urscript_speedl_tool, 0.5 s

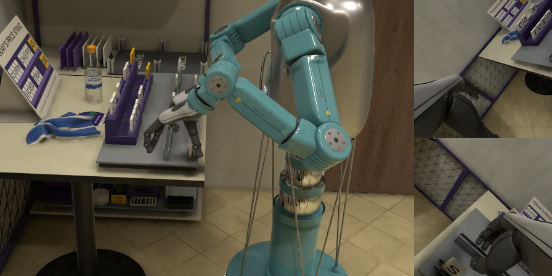R -40 721 1483, -6 100 0, -100 -6 3, 23, tips 15 28 124, 24 66 126, 7 66 125. L -49 624 1164, 0 100 0, 98 0 -22, 96, tips 15 12 123, 21 -106 124, 4 -106 125. Base. Camera 1599, 2 45 89, 100 -4 0

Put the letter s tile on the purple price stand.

speedl(in_tool([0.013, -0.035, 0.025, -0.01, 0.00, -0.02]), a=5) # right
rq_move(192) # right
set_thumb([0.000, 0.000, 0.000]) # right
set_index([0.000, 0.000, 0.000]) # right
set_middle([0.000, 0.000, 0.000]) # right
speedl(in_tool([0.000, 0.000, 0.000, 0.00, 0.00, 0.00]), a=5) # left
rq_move(0) # left
set_thumb([0.000, 0.000, 0.000]) # left
set_index([0.000, 0.000, 0.000]) # left
set_middle([0.000, 0.000, 0.000]) # left
set_base([0.000, 0.000, 0.000])
